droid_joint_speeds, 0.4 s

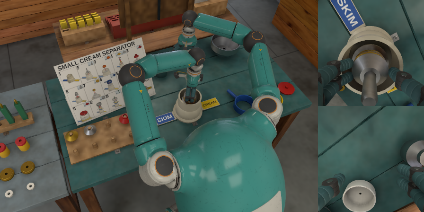R joints 116 62 -80 74 101 -92 -12, 610 -235 124, 0 0 -100, 63 77 0, 80, tips 0 -49 145, 12 48 146, -12 48 147. L joints 139 24 -90 91 -66 77 51, 396 -122 124, 0 0 -100, 76 -65 0, 53, tips 0 35 145, 12 -35 147, -12 -35 147. Torso joints 393. Base. Camera -264 448 1174, 51 -31 -80, -50 -87 2

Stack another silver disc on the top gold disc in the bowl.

[0.00, 0.00, 0.00, 0.00, 0.00, 0.00, 0.00, 0.36, 0.000, 0.000, 0.000, 0.000, 0.000, 0.000, 0.000, 0.000, 0.000, 0.03, 0.01, 0.02, -0.01, 0.03, 0.03, -0.01, 0.55, 0.000, 0.004, 0.001, 0.000, -0.003, 0.000, 0.000, -0.003, 0.000, 0.000, 0.000, 0.000, 0.000]
